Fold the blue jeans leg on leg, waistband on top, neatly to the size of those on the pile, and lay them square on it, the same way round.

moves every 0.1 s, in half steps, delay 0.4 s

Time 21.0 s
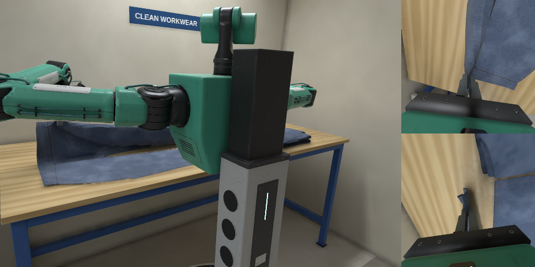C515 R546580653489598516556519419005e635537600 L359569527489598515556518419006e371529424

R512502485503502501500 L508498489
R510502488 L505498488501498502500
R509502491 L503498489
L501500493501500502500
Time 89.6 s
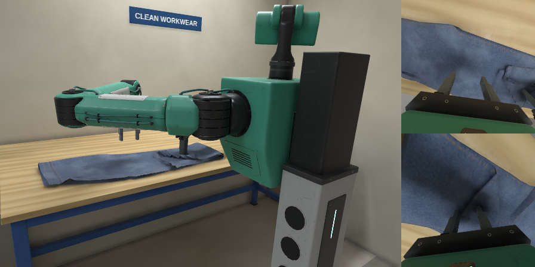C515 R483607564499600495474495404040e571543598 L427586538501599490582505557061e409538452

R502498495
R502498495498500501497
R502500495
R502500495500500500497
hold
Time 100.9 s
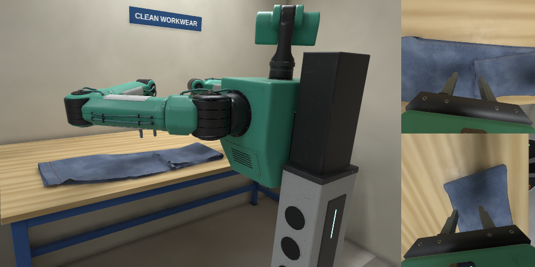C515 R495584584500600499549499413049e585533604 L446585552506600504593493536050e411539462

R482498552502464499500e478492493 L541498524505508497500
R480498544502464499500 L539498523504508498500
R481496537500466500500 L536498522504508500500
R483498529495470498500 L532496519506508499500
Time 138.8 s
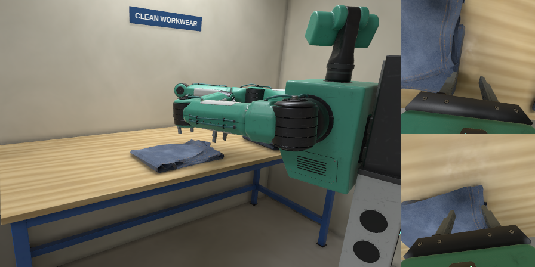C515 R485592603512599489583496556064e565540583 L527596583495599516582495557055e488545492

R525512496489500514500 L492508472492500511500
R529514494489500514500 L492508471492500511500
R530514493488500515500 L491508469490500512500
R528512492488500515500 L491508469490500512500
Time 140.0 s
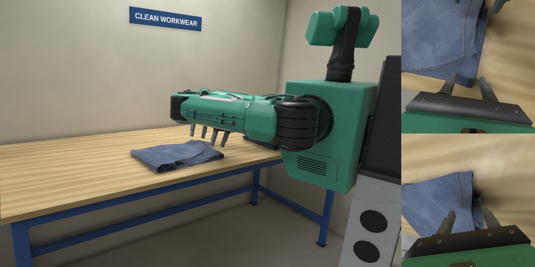C515 R500597600487595473579527555064e596553605 L523598568475597502581520556055e486541489

L496502500
hold
hold
hold
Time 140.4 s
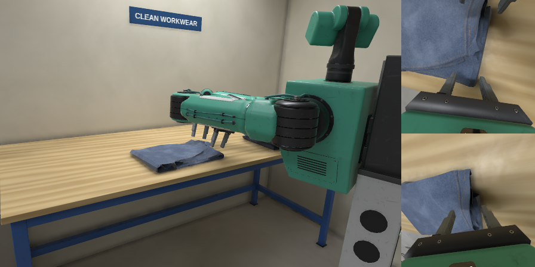C515 R501597599485594471578529555064e599554606 L523598567474596501580521556055e486540489

R496504502 L496504502
R495506503 L497506504
R495506503
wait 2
R498506501500500500506 L497506499500500500505
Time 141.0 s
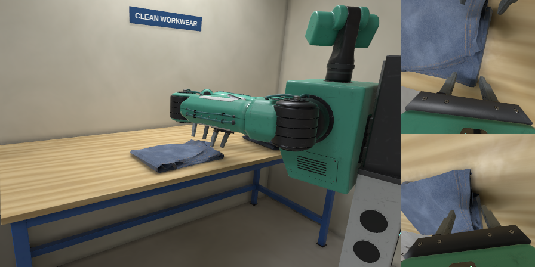C515 R501597599485594471578529555064e599555606 L523598567474596501580521556055e486540489

R498508501 L497508499
R500512500501500497500 L496512497
R502516499 L498516496501500497500
R499520498501500497500e506496503 L498522496
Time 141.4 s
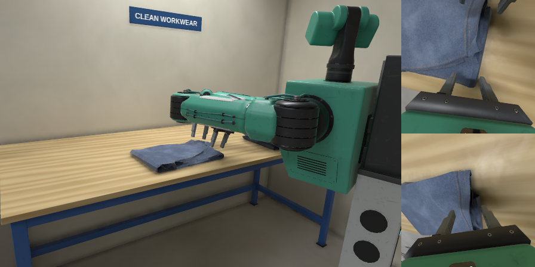C515 R501597600485594471578529555064e599555605 L523599567474596501580521556055e486540489

R500524500501500497500 L499524498
R498526501501500497500 L499526498
R498526501 L497524499
R496522500 L498522501
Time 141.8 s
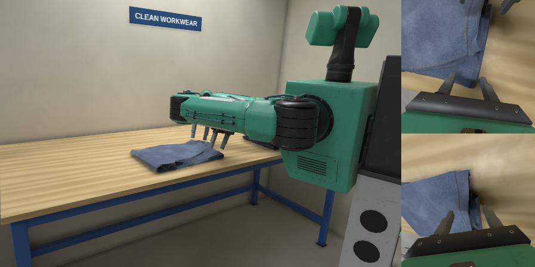C515 R501599599486595471579528555070e599555605 L523600566474597501580521556060e485542489

R497520499 L498518501
R498516501 L498514501
R498510501
L497506499
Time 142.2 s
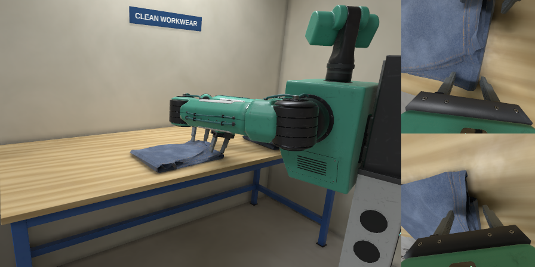C515 R502604599487595472579527555070e599556605 L523605566475597501580520556060e485544489

hold
hold
hold
R497504499 L498504501
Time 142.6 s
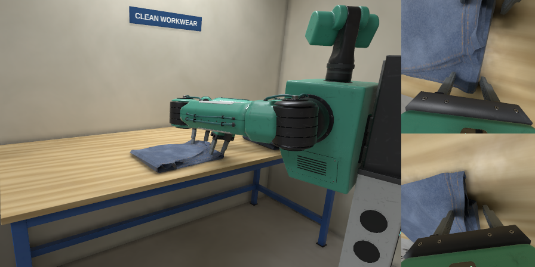C515 R502607599487595472579527555070e599558605 L523608566475597501580520556060e485545489

R497508499 L496506502
R497512499 L496510502
R496512500 L496510500
R495510498 L496510500
R496510497 L496510500
R496512497
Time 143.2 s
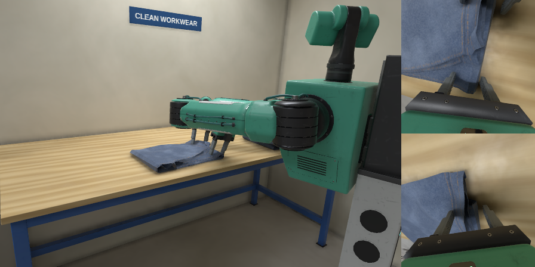C515 R502607599487595472579527555070e599558605 L523608566475597501580520556060e485546489

hold
R496512497
L496510500
hold
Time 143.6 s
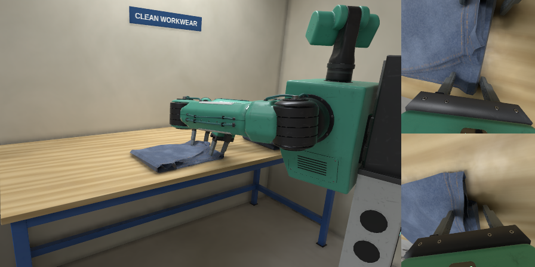C515 R501608599487595472579527555070e599558604 L523609566475597502581520556059e485546488

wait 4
R496512497498500501497 L494510501498498501497
R494512497 L493510499
R493510495498500501497 L492508497500500500497
R491510496
R491510496498500501497 L492508497499500503497
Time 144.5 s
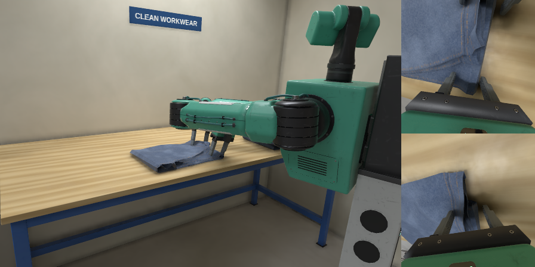C515 R501608599488595473579526555070e598558604 L523609566475597502581520556059e485546488

R491508496 L491508496
R493508495498500501497 L491508496498500501497
R490508494 L489508497
R491508496500500500497 L490508498498500501497
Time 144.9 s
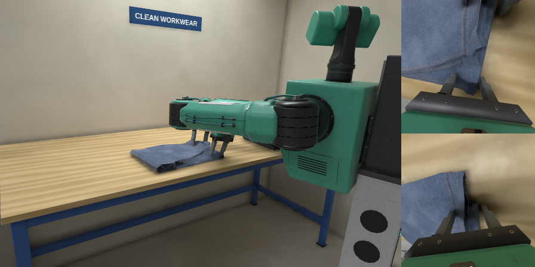C515 R501608599488595473579526555065e598558604 L522609566476597502581519556054e485547488

R491508496 L489508497
R492506497498500501497 L491508496500500500497
R492506497 L491508496
R494506497500500500497 L492508497498498501497
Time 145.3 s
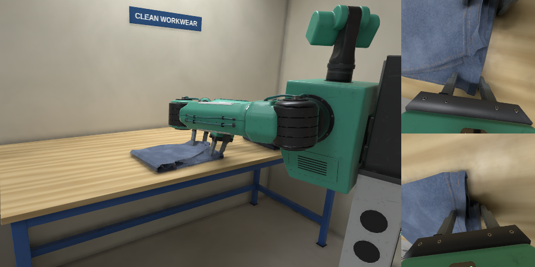C515 R500608598488595472579526555060e597559604 L522609565476597502581519556050e484546487

R494508497 L492508497
R492508497500500500497 L492508497501500502497
R492508497 L489508497
R492510497500500500497 L491508496500500500497
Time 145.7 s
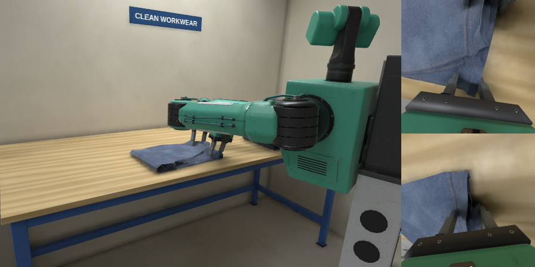C515 R500608598487595472579527555055e597559603 L521609565476597502581519556044e484547487

R493510499 L492508497
R493508499500500500497 L492508497498500501497
R492510497 L492508497
R492510497500500500497 L492510497500500500497
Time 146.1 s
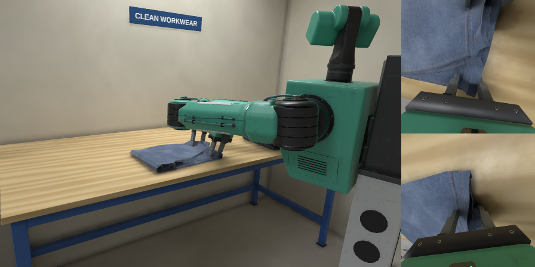C515 R499609597487595472579527555049e596559603 L520609564475597502580520556040e483546486

hold
R496508500500500500497 L495508498499500498497
hold
R496508502501500497497 L496508500500500500497
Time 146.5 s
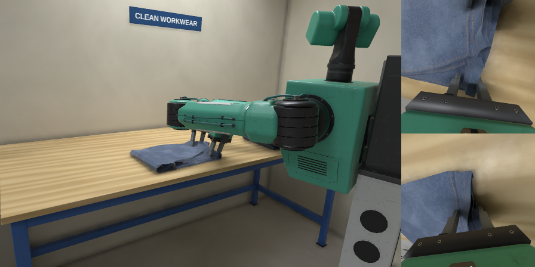C515 R498609596487595472579527555045e596559603 L520609564475597501580520556036e483546486

hold
R496510500500500500497
hold
R496508502502500499497 L496508500499500498497
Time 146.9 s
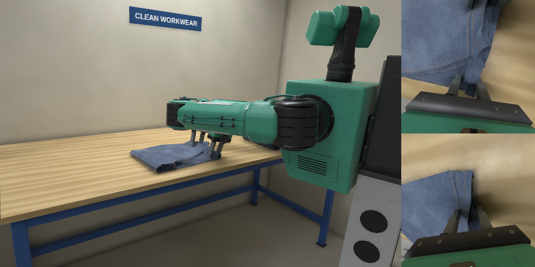C515 R498609596487595472579528555041e596559603 L519609564475597502581520556033e483546486

hold
R496510502500500500497 L496510500500498500497
R498510501
R498510501502500499497 L497508499500500500497
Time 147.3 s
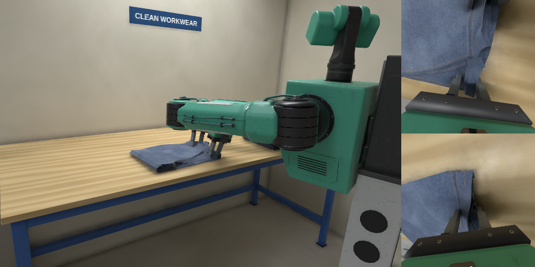C515 R498609596487595471579527555039e595559603 L519609564475597502581520556032e483546486

hold
R496510500501500497497 L496510500499500498497
hold
R496510502500500500497 L497508499500500500497
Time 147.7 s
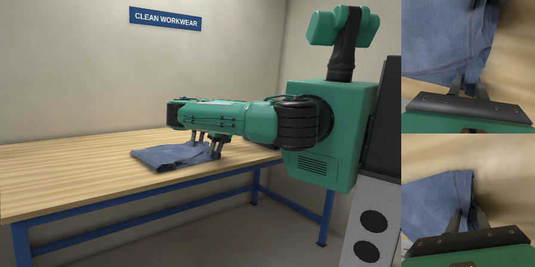C515 R498609596487595471579528555036e596559603 L519609564475597502580520556030e483546486

hold
R496510502500500500497 L496510500500500500497
hold
R496510500502500499497 L498510501499500498497
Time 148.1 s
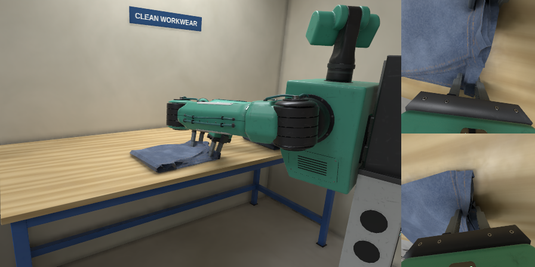C515 R498609596487595472579527555035e595559603 L519609564475597501580520556028e483546486

hold
R496510502499500498497 L497510499499500498497
hold
R497510499502500499497 L498510501502500499497
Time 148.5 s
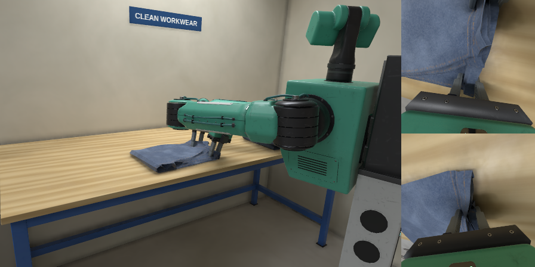C515 R498609596487595471579527555033e595559603 L519609564474597502580521556026e483546486

R497510499
R496510502502500499497
L498510501499500498500
R498510501500500500497
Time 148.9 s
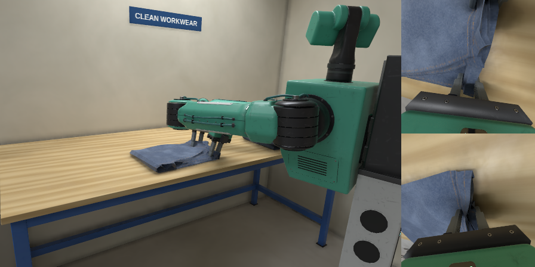C515 R498609596487595471579527555031e595559603 L519609564474597501580521556025e483546486

hold
R496512502499500498497
hold
R496510502502500499497
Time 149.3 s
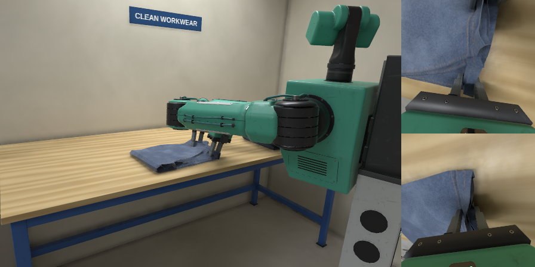C515 R498609596487595472579527555030e595559603 L519609564474597501580521556025e483546486

L497510499499500498497
R498512501502500499497
hold
L498510501
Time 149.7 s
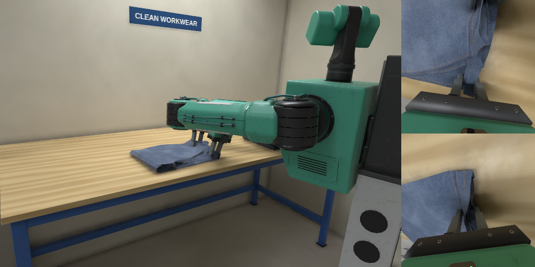C515 R498609596487595471579527555029e595559602 L519609564474597501580521556025e483546486

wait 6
R496512502499500498490 L497510499502500499490
R496510500499500498490 L495508498502500499490
R493512499502500499490 L494510497499500498490
R493512499502500499490 L492510497
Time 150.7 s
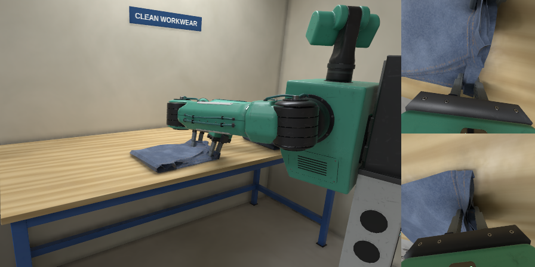C515 R498609596487595472579527555028e595559603 L519609564474597501580521556025e483546486

R494512501 L492510497
L494512497499498498496
R496512502502500499491
R496512502 L495510498499500498495
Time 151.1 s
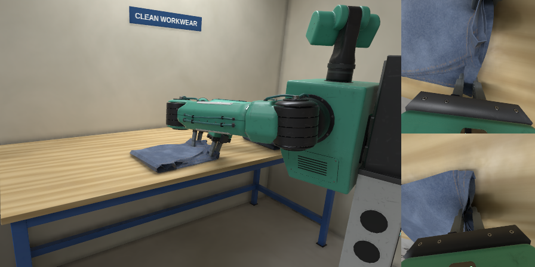C515 R497608595487595471579528555019e595559602 L519609563474597502581520556015e483546485

hold
hold
hold
hold
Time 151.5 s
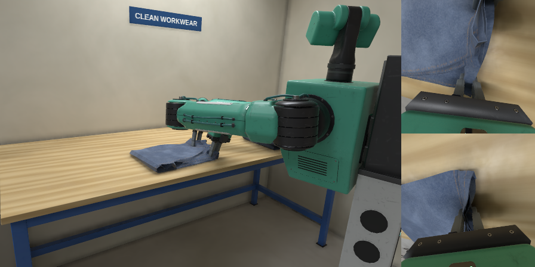C515 R497608595487595471579528555018e594559602 L518609563475597502580520556016e482546485

hold
L497512499500500500490
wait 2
L495512498497500499493
L495512498497500499493
L495512498499500498493
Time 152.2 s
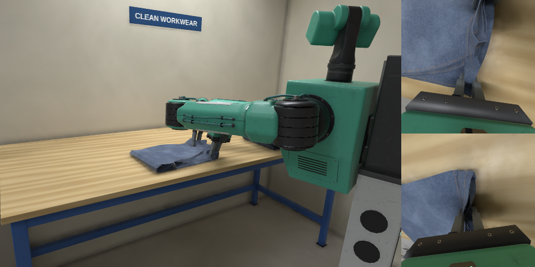C515 R497608595487595471579527555018e594559602 L518609563475597502580520556014e482546485

hold
hold
hold
hold
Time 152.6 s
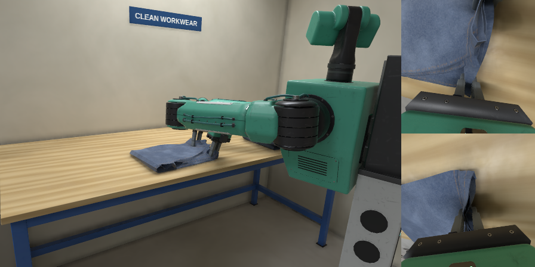C515 R497608595487595471579527555018e594559602 L518609563475597502580520556013e482546485

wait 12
R498510501 L497510499498500501500
R498506501 L499506498
R501502502 L501502497496500502500
R503498501500500500500 L504496498
R507492501499500503500 L508490498496500502500
R510486502 L511486499496500502500
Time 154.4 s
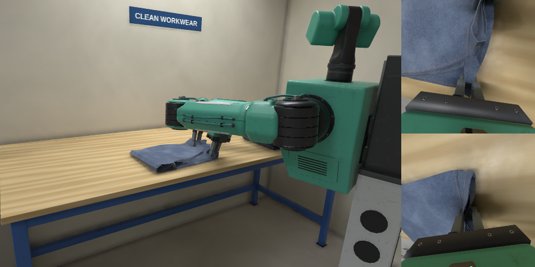C515 R497608595487595471579527555018e594559602 L518609563475597502580520556013e482546485

R513480503498502501500 L513480500496500505500
R513474503497502504500 L513474500497500506500
R517470502497500504500 L517470502497500506500
R520466503497500504500 L522468502494500505500
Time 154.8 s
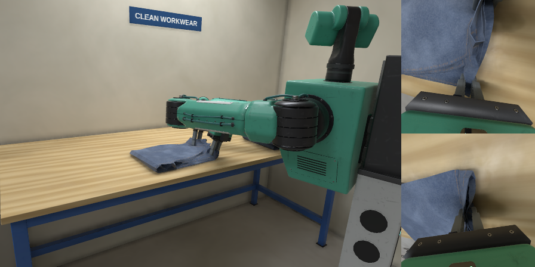C515 R498606595486595471579528555017e596559603 L519607563473596500580522556012e483544486

R522464504496500505500 L524466503494500505500
R525464505496500505500 L526464507497500506500
R526464507496498505500 L528466506495500507500e529442526
R526466507496498505500 L529466508495500507500e534426527
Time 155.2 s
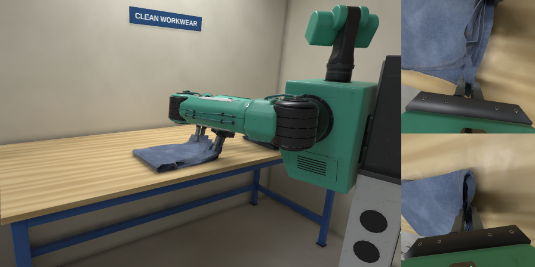C515 R501600595484594470578531554017e601557606 L522601563469595498579527555012e485541489

R529468508496500505500 L527466509495498507500e538430525
R526470507496500505500 L526470507496498505500e533452521
R523474506497500504500 L524474508496500505500
R520478508497500504500 L522478507496502505500
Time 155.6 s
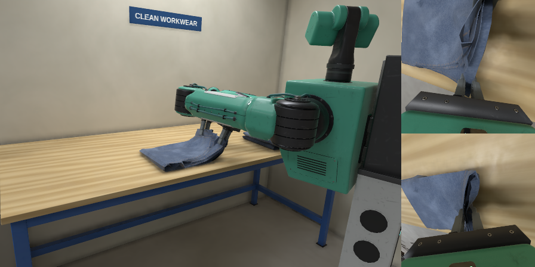C515 R507592596481593468577535553017e608555609 L528593564464593494578533554012e491533494

R516482505 L519482506497500504500e525476514
R514486506496500502500 L516484505499500503500e524470512
R511488503 L512488505499500503500e522468509
R509492504 L509492504499500503500e520474508
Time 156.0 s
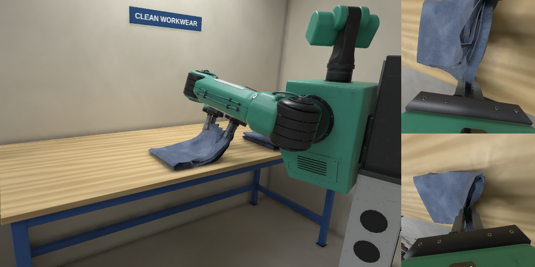C515 R514585598477591466576539552017e615554611 L535586565460591490576539553012e498523499

R505496504498500501500 L506496503498500501500e514486506
R502496504 L504496503498500501500e511488503
hold
hold
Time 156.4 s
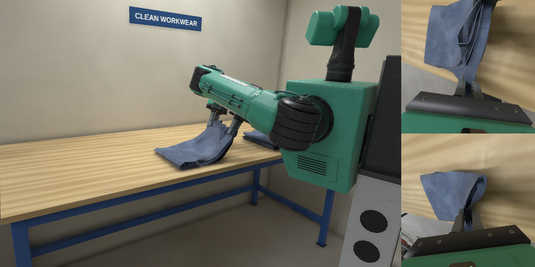C515 R517581599476590464575541552017e619553612 L539582566458590489575541552012e503518502

hold
hold
hold
hold
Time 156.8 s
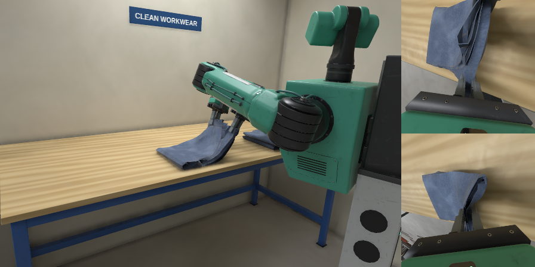C515 R519580599475590464575541551017e620553612 L540581567457589488574543552012e505516503

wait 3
B499496500
B497488500
R501502502 B494479500
B492470500
B490461500
B488454500
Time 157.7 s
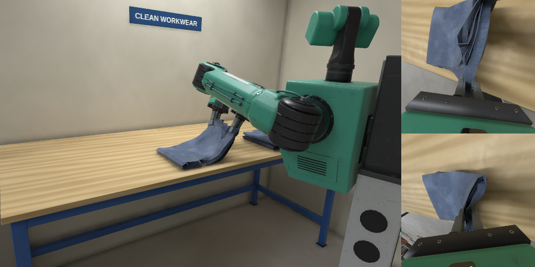C515 R519580599476590464575541552017e621553613 L540581567457590488574542552012e506516503

B486448499
B484443499
B483438500
B483435500
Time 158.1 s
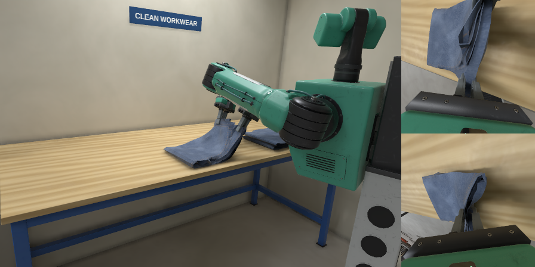C515 R530580607475590464575541552017e631553620 L551581574457589489574542552012e516516511

B483434499
B483433499
B483434500
B483437500
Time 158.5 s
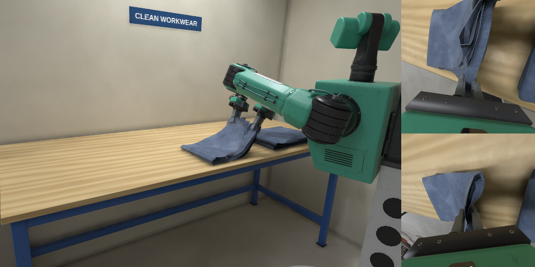C515 R551580621475590464575541551017e653553634 L572581589457589488574543552012e537516525

B484441499
B486445499
B487451500
B489459500
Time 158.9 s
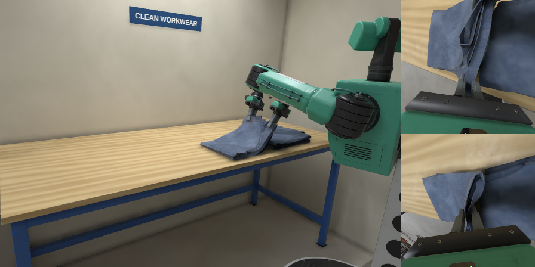C515 R576580639475590464575541551017e677553652 L597581607457589488574543551012e562516543

B491467500
B493475500
B496483500
hold
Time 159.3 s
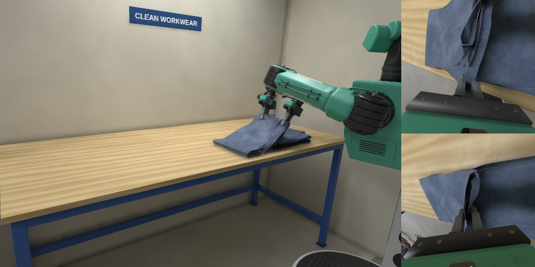C515 R596580653475590464575542551017e698553666 L618581621457589488574543551012e582516557

hold
hold
hold
hold
